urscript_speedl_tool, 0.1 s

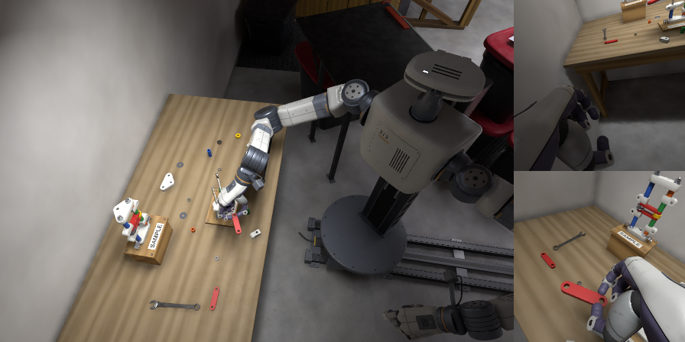R -115 1003 485, 11 92 -38, -96 -1 -28, 6, tips 18 31 107, 18 60 108, 7 44 64, -10 41 57, -21 41 52. L 357 1018 194, -11 94 33, 97 3 23, 16, tips 18 -26 107, 17 -68 108, 6 -44 74, -10 -40 66, -21 -39 59. Base. Camera 1157, -3 83 56, 100 4 0

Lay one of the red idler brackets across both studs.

speedl(in_tool([-0.106, 0.008, -0.202, -0.20, -0.03, 0.54]), a=5) # right
rq_move(255) # right
set_thumb([0.000, 0.000, 0.000]) # right
set_index([0.000, 0.000, 0.000]) # right
set_middle([0.000, 0.000, 0.000]) # right
set_ring([0.000, 0.000, 0.000]) # right
set_little([0.000, 0.000, 0.000]) # right
speedl(in_tool([0.000, 0.000, 0.000, 0.00, 0.00, 0.00]), a=5) # left
rq_move(215) # left
set_thumb([0.000, 0.000, 0.000]) # left
set_index([0.000, 0.000, 0.000]) # left
set_middle([0.000, 0.000, 0.000]) # left
set_ring([0.000, 0.000, 0.000]) # left
set_little([0.000, 0.000, 0.000]) # left
set_base([0.000, 0.000, 0.00])
